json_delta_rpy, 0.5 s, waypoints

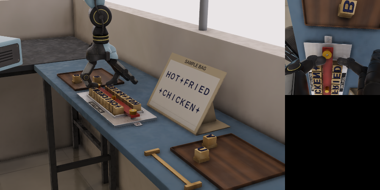R 563 -130 34, 1 -1 -100, 85 -53 1, 30, tips 0 -30 159, 30 123 159, 0 23 159, -30 125 157. Camera -700 -1039 535, 82 47 -33, 50 -87 0

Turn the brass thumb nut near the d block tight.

{"arm": {"position": {"x": -4.2, "y": 39.5, "z": 2.0}, "rotation": {"roll": 0.0, "pitch": -0.4, "yaw": -0.3}, "grip": 0.17, "thumb": {"thumb_x": 0.0, "thumb_y": 6.3, "thumb_z": -2.0}, "index": {"index_x": 0.0, "index_y": 2.4, "index_z": -2.0}, "middle": {"middle_x": 0.0, "middle_y": 1.8, "middle_z": 0.9}, "ring": {"ring_x": 0.0, "ring_y": -0.2, "ring_z": 0.2}}}
